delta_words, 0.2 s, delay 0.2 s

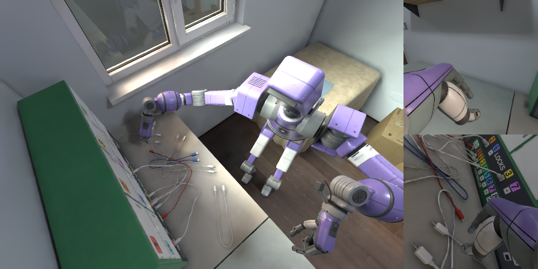R -394 957 601, -29 96 2, -7 0 -100, 12, tips 15 27 125, 16 66 125, 6 43 74, -10 40 66. L 238 704 46, -60 79 -9, 9 19 98, 13, tips 15 -27 124, 15 -67 125, 6 -44 74, -10 -40 66. Base. Camera 1006, -6 84 54, 100 7 0

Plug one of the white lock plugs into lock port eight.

R right 14 down 4 near 1 tipaway 0 close 1t500500500i500500500m500500500r500500500 L open 1t500501500i500500500m500500500r500500501 B500500500
